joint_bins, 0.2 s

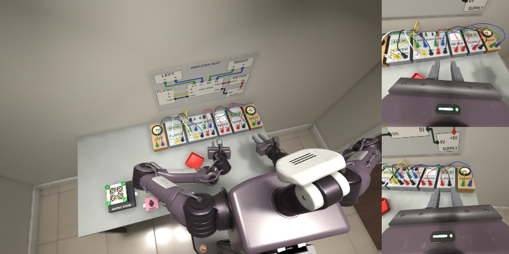R joints 49 63 -121 120 57 -37 -127, 437 -190 976, 87 16 -47, 18 -98 0, 27. L joints 53 40 -113 120 42 -69 -121, 432 43 987, 75 -14 -64, -18 -98 0, 27. Torso joints 875. Base. Camera 23 268 2067, 44 -9 -89, -19 -98 0

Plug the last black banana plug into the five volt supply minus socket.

127 131 127 134 132 128 122 62 130 128 124 129 132 127 127 62 128 128 128 128
